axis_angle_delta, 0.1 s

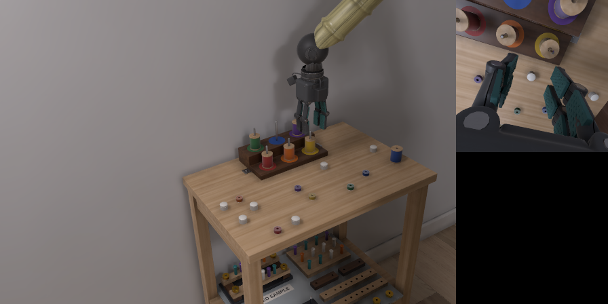R 761 -63 135, 1 1 -100, -23 -97 -1, 50. Base. Camera -37 897 776, 68 -54 -50, -66 -75 -8

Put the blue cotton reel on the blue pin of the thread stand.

position: -4.0 -3.8 -0.4; rotation: -0.37 0.92 0.14 0.4
base: 0.0 0.0 0.0
